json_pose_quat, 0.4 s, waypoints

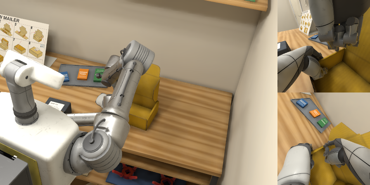R 689 37 915, -17 -27 -95, 84 46 -29, 0, tips 27 85 102, 32 122 130, 5 44 70, -11 41 63. L 680 74 834, 48 -9 -87, -20 -98 0, 6, tips 18 -46 132, 24 -70 136, 6 -67 136, -11 -62 130. Base. Camera -460 -587 2111, 68 30 -67, 45 -89 6
{"right": {"position": [0.689, 0.037, 0.915], "rotation": [0.008, -0.492, -0.855, 0.164], "gripper": 0.000, "thumb": [0.027, 0.085, 0.102], "index": [0.032, 0.122, 0.130], "middle": [0.005, 0.044, 0.070], "ring": [-0.011, 0.041, 0.063]}, "left": {"position": [0.680, 0.074, 0.834], "rotation": [0.024, 0.962, -0.098, 0.252], "gripper": 0.006, "thumb": [0.018, -0.046, 0.132], "index": [0.024, -0.070, 0.136], "middle": [0.006, -0.067, 0.136], "ring": [-0.011, -0.062, 0.130]}, "base": [0.000, 0.000, 0.000]}

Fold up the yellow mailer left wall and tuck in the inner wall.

{"right": {"position": [0.690, 0.036, 0.911], "rotation": [0.009, -0.492, -0.855, 0.167], "thumb": [0.027, 0.085, 0.103], "index": [0.031, 0.119, 0.131], "middle": [0.006, 0.043, 0.070], "ring": [-0.011, 0.041, 0.064]}, "left": {"position": [0.680, 0.074, 0.832], "rotation": [0.026, 0.963, -0.098, 0.251], "gripper": 0.000, "thumb": [0.022, -0.053, 0.129], "index": [0.024, -0.065, 0.135], "middle": [0.006, -0.064, 0.134], "ring": [-0.011, -0.060, 0.129]}, "base": [0.000, 0.000, -0.001]}
